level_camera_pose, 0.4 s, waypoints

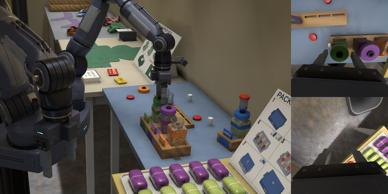R -185 505 785, 0 100 0, 47 0 88, 76. L 83 604 1442, 0 100 0, 17 0 -99, 74. Base. Camera 742, 1 39 92, 100 -3 0
R454626446500600500547500588076 L521651611500600500517500401074 B500500500

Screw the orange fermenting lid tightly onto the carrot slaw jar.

L518644626500600500557500418074
